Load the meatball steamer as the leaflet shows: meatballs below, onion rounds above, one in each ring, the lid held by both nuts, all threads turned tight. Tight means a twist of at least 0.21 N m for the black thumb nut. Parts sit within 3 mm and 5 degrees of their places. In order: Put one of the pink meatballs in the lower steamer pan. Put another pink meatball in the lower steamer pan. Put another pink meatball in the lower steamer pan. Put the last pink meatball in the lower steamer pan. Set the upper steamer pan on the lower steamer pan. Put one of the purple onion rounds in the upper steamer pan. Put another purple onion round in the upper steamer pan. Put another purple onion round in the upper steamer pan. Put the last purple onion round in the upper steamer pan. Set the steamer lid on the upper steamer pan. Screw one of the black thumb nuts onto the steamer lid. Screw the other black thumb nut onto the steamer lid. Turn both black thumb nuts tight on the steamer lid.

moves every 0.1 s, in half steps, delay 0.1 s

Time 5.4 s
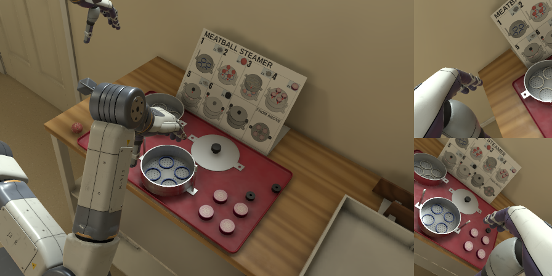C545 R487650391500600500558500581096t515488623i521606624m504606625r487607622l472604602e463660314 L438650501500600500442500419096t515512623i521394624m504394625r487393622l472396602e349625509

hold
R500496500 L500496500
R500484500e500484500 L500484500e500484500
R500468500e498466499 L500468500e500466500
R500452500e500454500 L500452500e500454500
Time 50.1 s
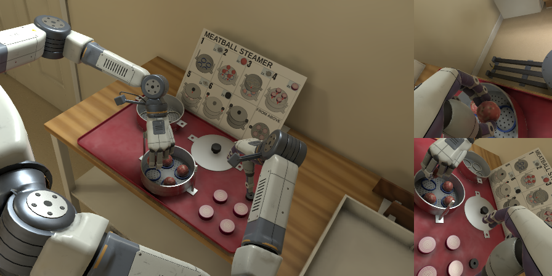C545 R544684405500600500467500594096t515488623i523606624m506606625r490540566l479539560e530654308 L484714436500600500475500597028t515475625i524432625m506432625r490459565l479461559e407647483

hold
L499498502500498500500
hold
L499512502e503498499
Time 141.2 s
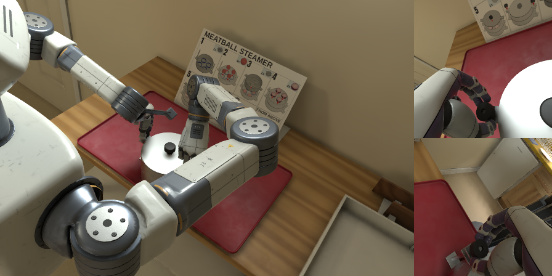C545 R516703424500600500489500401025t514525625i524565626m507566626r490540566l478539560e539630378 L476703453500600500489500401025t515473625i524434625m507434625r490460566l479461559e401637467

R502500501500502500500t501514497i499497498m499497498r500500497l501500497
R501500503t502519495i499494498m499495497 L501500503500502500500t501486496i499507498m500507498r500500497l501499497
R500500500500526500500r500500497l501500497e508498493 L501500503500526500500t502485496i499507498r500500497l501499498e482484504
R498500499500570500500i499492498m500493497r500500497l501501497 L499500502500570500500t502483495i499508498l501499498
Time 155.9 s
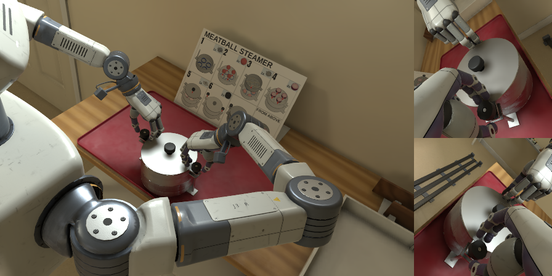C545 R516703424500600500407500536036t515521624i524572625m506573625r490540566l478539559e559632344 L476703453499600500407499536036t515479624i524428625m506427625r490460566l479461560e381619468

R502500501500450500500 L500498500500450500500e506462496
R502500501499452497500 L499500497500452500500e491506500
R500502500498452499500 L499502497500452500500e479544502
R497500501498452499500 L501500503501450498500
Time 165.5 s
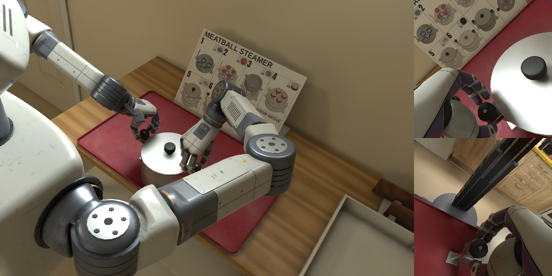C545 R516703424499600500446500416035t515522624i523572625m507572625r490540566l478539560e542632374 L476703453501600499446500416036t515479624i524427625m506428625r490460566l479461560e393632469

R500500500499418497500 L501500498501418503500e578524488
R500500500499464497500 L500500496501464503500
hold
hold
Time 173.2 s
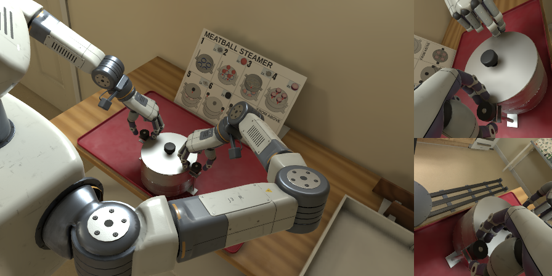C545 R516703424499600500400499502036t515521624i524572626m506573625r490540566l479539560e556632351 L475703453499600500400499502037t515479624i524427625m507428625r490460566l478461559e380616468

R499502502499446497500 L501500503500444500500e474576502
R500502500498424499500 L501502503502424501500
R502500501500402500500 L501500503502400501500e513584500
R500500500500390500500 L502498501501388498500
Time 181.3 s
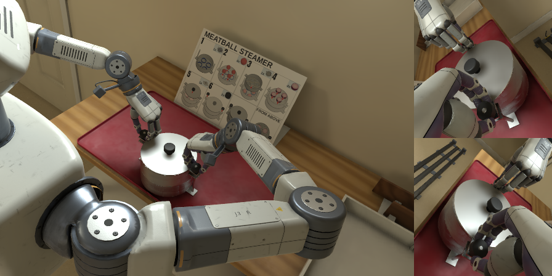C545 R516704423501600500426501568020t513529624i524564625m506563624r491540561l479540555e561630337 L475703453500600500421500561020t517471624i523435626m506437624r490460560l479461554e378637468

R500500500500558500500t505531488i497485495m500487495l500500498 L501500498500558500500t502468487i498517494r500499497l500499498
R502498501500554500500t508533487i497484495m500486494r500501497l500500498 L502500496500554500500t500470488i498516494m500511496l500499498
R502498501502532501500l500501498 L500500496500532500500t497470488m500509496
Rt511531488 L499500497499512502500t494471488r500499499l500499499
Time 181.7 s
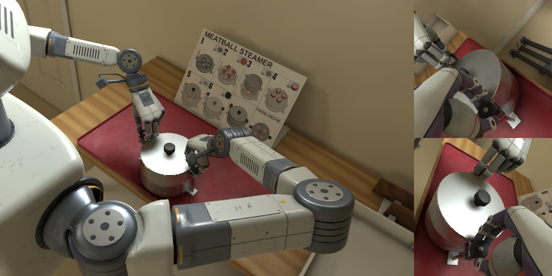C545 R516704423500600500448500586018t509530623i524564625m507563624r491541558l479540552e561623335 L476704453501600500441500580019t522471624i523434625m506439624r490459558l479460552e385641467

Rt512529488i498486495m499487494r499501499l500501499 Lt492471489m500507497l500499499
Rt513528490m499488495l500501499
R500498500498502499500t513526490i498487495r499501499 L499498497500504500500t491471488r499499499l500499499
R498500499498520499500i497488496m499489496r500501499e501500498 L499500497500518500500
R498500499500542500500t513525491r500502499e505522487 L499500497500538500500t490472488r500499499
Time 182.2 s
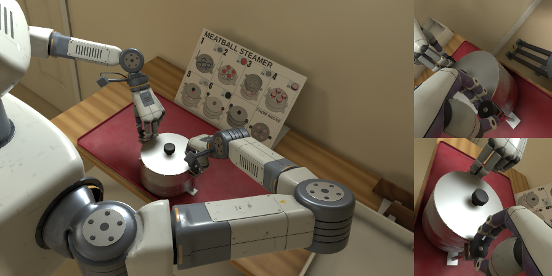C545 R516704424500600500450500587018t510530623i525563625m506563624r490542556l478541551e561623335 L476704453500600500442500582019t521471624i523434625m505439624r490458556l478458551e386641467

R498500499500556500500m499490496 L501500498500552500500
R500500500502550501500t514525491e502550483 L501500498500544500500
R500498500502528501500m500491496 L501500498500524500500t489471488r500499500e525498499
Rt515525491m500493497e500522491
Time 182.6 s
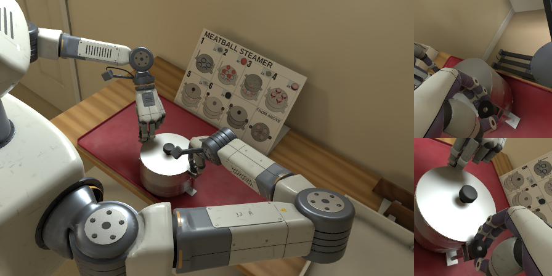C545 R516704423500600500481500598017t509530623i524563625m505560624r490543556l478542551e562630332 L476704453500600500468500595019t521470624i523434625m505439624r490457556l478458551e393643467

Rm500494497 L501498498500504500500t487471488
R498500504500502500500
Rt516524491m500496498
Rt512518494i498491497m500497499 Lt494478492i499512496m501506497
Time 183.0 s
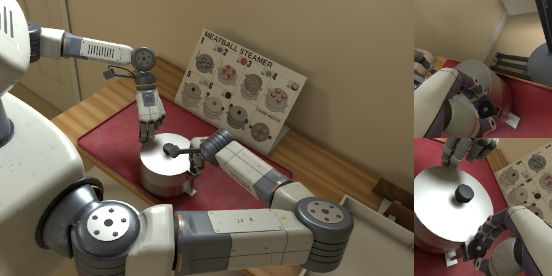C545 R516704423500600500481500598017t510529623i525564625m505559623r490543556l478542551e562631331 L476704453500600500468500595019t521471624i523434625m505439624r490457556l478458551e393642467

Rt504506499i499497499m500499500 Lt496492498i500504499m500502499
R499498502500500500500t500499500i500501500m500501500 L499500497t500501500i500499500m500499500
Rt500497500i500504500m500504500 L499500497500500500500t499503500i500497500m500496500
Rt501496500i500505500m500506500 Lt499504500i499495500m500494500
R498500499500498500500t503493500i500509500m500510501r500498504l500500503 L498500499500498500500t496507500i500493500m501490501r500502503l500502504
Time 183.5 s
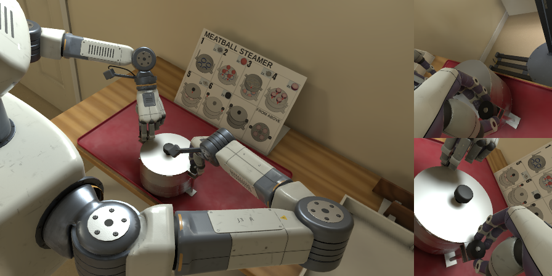C545 R517703424500600500481500598023t509526624i525566625m505562623r490543556l478542551e562631332 L476704453500600500468500595025t522474624i523432625m505436624r490457556l478458551e393642467

R498502499500494500500t505493500i499505500m501508501r500499503l500499503 L500500500500494500500t494506500i500497500m501492501r500503504l500501503
R498502499498474499500t504497500m501506501r500498507l501498506 L499500502500474500500t495503500i501499500m501495501r500501505l501502506
R498502499498452499500m501503501r500500504l500499504e499466515 L499500502500452500500t497500500r500501503l501500503
R497500501500438500500t501501501r500500504l500500503 L497500501500438500500l500500503
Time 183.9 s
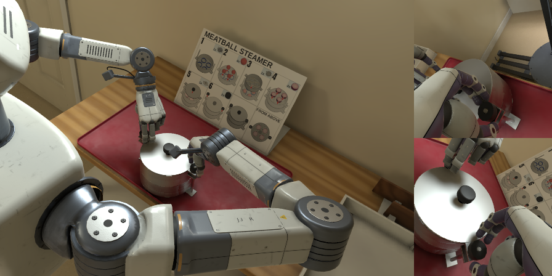C545 R516704423500600499469501595037t514520624i524572625m506571625r490541561l479540556e562628333 L476704453500600500457500590037t516480624i523427625m506428625r490459561l478460556e389642467

R497498501500436500500r500500502l500500502 L496500500500434500500r500500502l500500502
R497498501500434500500r500500502e497532510 L496500498500434500500r500500502
R498500499500428500500 L498500499500430500500t499500500
R499502497501426503500r500499501l500500501 L501500498501428498500r500500502l500500501e460474500
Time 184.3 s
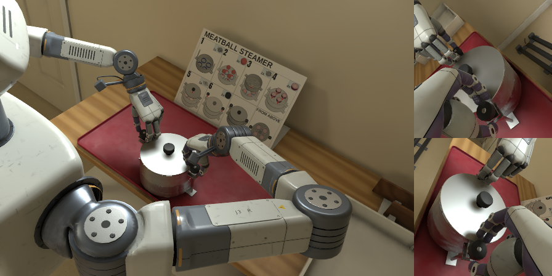C545 R516703423501600499431501572036t514521625i524572625m506572625r490541564l478540558e561631336 L475704453499600500422499562036t516479624i524428625m506428625r490460563l478460558e378640467

R498500499501450503500r500499501 L501498498499452497500r500500502
R498498499500478500500 L498498499498480499500r500500502
Rr500500501l501499501 L500500500l501501501
L500500500500500500500
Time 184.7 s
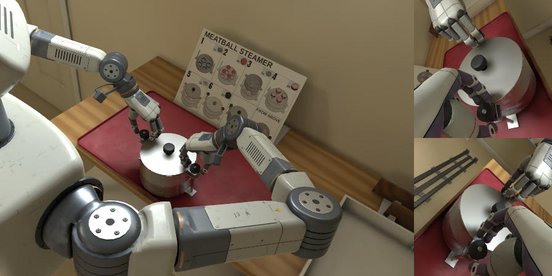C545 R515703423500600500413500549036t515521625i524572625m506572625r490540566l478540559e560634339 L475703453500600499407500538036t515479624i524428625m506428625r490460565l478460559e375637467

hold
R500502500t500513500i500490501m500488500 L500500500t500488500i500512500m500511500
R500502500500502500500 L502502501m500512500
R501502498t500503499i500495500m500496500 Lt500496499i500502499m500501499
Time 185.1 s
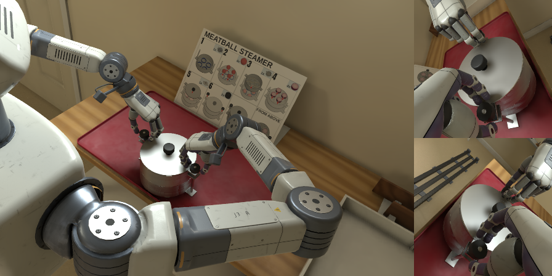C545 R515704423500600500413500549026t514525625i524567626m506566626r490540566l479539560e560634339 L475703453500600500407500538026t515474625i524434626m506433625r490460566l479461560e375637467

Rt502510497i499499498m500500498r500500499l500500499 L502500501500502500500t501487495i499502498m500503497r500500499l500500498
R500502500500502500500t503521493i499494497m499494496r500500497l500500497 Lt503474490i498508496m500509495r500500497
Rt503522493i499493497m499492496l501500497 L502500501500502500500t503467487i498514495m500514494l501500497
Rt504526491i499490497m499490496r500500497 Li498514496r500500497
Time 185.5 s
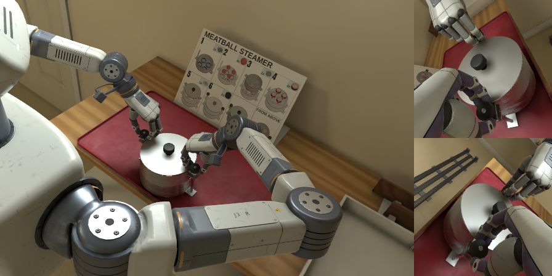C545 R516704423500600500414501550022t514528624i524566625m506564624r490540564l479539558e560634338 L475704453500600499408500539021t515471623i524436624m506435624r490460564l479461558e375637467

Rt505528489i498488496m500489495r500500497l501501497 Li498515495m499515494r500500497l501499497
R497498501500516500500t505531487i498486495m500487494 L503498499500516500500
R497498501500544500500r500500497l500500498e507466481 L503498499500544500500t503468487r500500497l500500498e523528498
R500500500500566500500t506533487i498484495m499485494r500500497l500500498 L501500498500566500500r499500497l500500498
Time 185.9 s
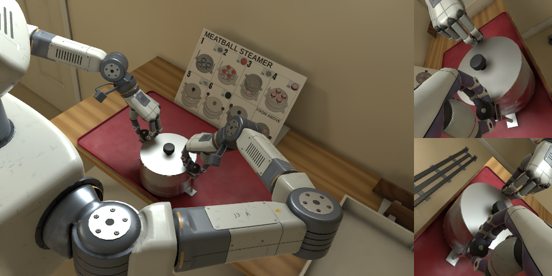C545 R516704423501600499418501557020t512529624i524565624m506564624r490540561l479540555e561632337 L475704453499600500411500545020t516471624i524437624m506436624r491460561l479460555e376639467

R499498502502558501500t509533487l500500498 L500498496499560497500t500468486m500512495l500500498
R499498502502532501500t512532487r500501497l500501498e504474493 L500498496498534499500
Lt494469487r500499498l500499498
Rt515530488i496487496m500486494l500501499
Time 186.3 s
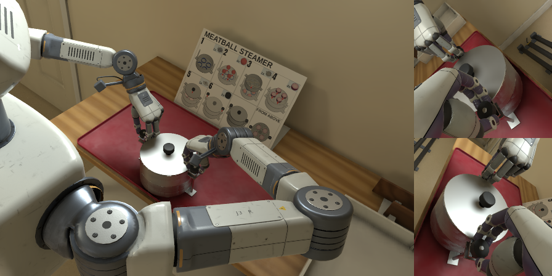C545 R516704422500600500439500579018t507530623i526563624m505563624r490541558l479540552e562626335 L476704453500600500429500571018t523470624i523436624m506438623r490460558l479460553e381643467

Ri496488496r499501499l500501499 Lt492469487l500499499
R501498503500506500500t515528489m500487495 L500498496500506500500t491469486r500498499l500499499
R501498503500526500500t515528490m500488495r500501499l500501499 L500500496500520500500
R501498503502544501500t515527490i496489496r500502499e503502490 L502500496500532500500t490469486
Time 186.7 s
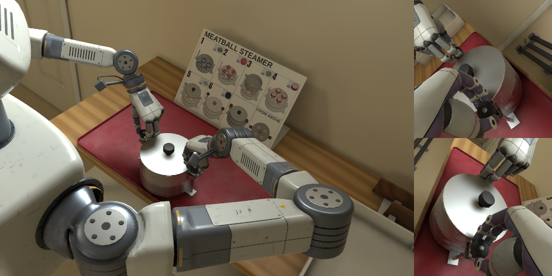C545 R515704422500600499442501581019t509530623i526563625m505564624r490542557l478541551e562625335 L476704453500600500431500572019t523470624i523436624m506438623r490458556l478459551e382643467

R502498505503536499500 L502498496500528500500
Lt488469486
hold
Rt516527490 Lt487469486m500509496
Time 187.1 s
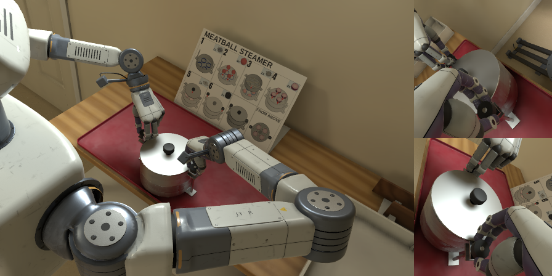C545 R515704422500600500458500591019t509530624i525563624m505564624r490543556l478542551e562626333 L476704453500600500441500580019t523470624i523435624m506438623r490458556l478458551e385643467

hold
Rt509514497i498495499m500494498 Lt495484495i499508498m500505498
R503498504500504500500t499500500i500499500m500499500 Lt501500500i500500501m501500500
Rt499498500i500502500m500502500 L502498496498506499500t500502500i500498500m500498500
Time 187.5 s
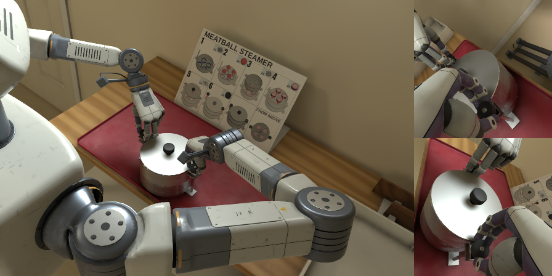C545 R515704423500600500458500591020t509528624i525563625m505564625r490543556l478542551e562626333 L476704453500600500441500581020t524471624i523435625m505438624r490458556l478458551e385643467

Rt500497500i500505500m500504500 Lt499504500i500496500m500496500
R504500502500502500500t503490500i500511500m500511500r500499502l500499501 L501500498t497510500i500489500m500489501r500501502l500501501
R502500501500502500500t505477499i499524500m500522500r500496504l501497503 Lt493524499i500477500m501476501r500503503l501502505
R500492500500502500500t505469500i499532501m501529501r500499505l500499504 L500492500502502501500t492535499i500469500m501468501r500502506l500501504
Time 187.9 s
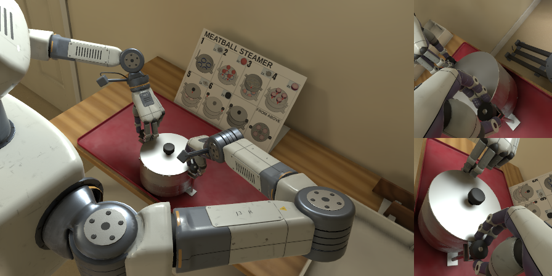C545 R516704423500600500459500591036t510521624i525572625m505572625r490542557l478541551e562626333 L476703453500600499443501582036t522479624i523427625m505430624r490458557l478459551e385644467

R500480500t504474500i499530499m501530500r500499503l500499503 L500480500t495529499i500472499m501469500r500501504l501502504
R504454497t502483499i499517498r500501505l500501504 L496454503r500500503l500501504
R509424491t501492498l501499504 L490424506t499505499m500491500r500500502l501501504e484462505
R523408481l501499504 L474408516r500500502e470454505
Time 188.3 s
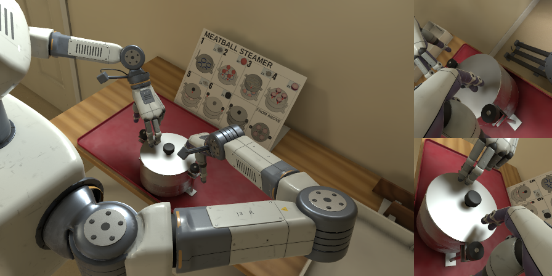C545 R516697423500600500460500592096t515490624i524605624m506605625r490541563l478540556e562622330 L475697453500600500443500582096t516512623i523395624m506395625r490460562l479461557e384640468

R545412465r500500502 L451412533r500500502e456458502
R566428451t500499500 L431426548r500500502e443470498
R580436445r500499501 L422436556r500500502e436472494
R567454453r500499501 L436456546e447478493
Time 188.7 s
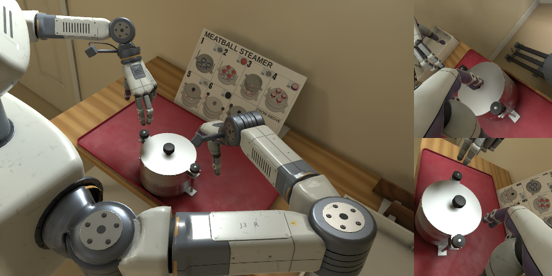C545 R526681415500600500460500592096t515487623i524606624m506606625r490541565l479539559e563617315 L465680460500600500443500582096t515512623i523395624m506394625r490460565l479461559e373632468

R535478475 L465478525
hold
hold
hold
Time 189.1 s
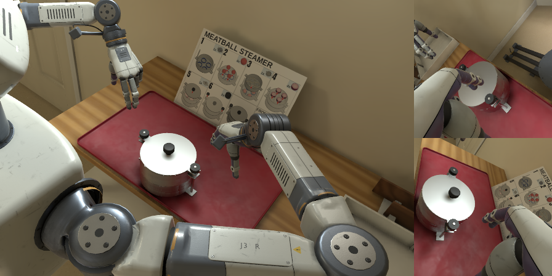C545 R533676410500600500460500592096t515488623i524606624m506606625r490540566l479539559e562617310 L458676465500600500443500582096t515512623i523395624m506394625r490460566l479461559e370631467

hold
R499500497
hold
R501500498
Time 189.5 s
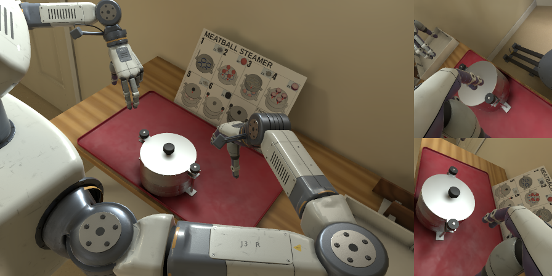C545 R533676410500600500460500592096t515488623i524606624m506606625r490540566l479539559e562617310 L458676465500600500443500582096t515512623i523395624m506394625r490460566l479461559e370631467

hold
hold
hold
hold
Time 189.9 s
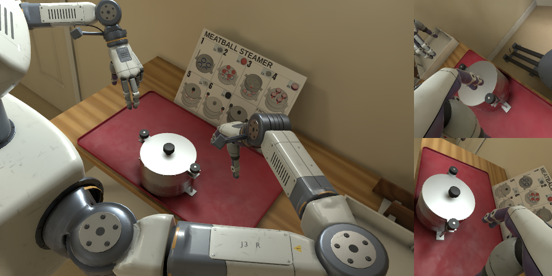C545 R533676410500600500460500592096t515488623i524606624m506606625r490540566l479539559e562617310 L458676465500600500443500582096t515512623i523395624m506394625r490460566l479461559e370631467

hold
hold
hold
hold
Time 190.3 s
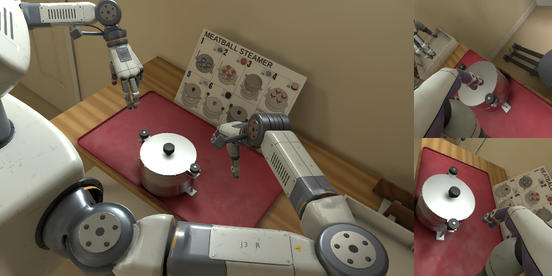C545 R533676410500600500460500592096t515488623i524606624m506606625r490540566l479539559e562617310 L458676465500600500443500582096t515512623i523395624m506394625r490460566l479461559e370631467

hold
hold
hold
hold
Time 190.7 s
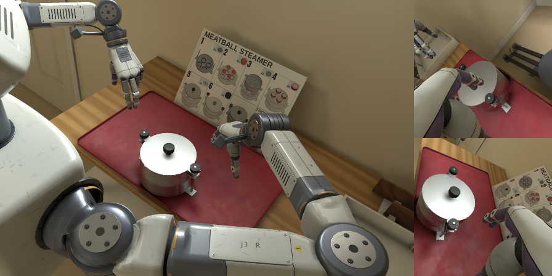C545 R533676410500600500460500592096t515488623i524606624m506606625r490540566l479539559e562617310 L458676465500600500443500582096t515512623i523395624m506394625r490460566l479461559e370631467

done
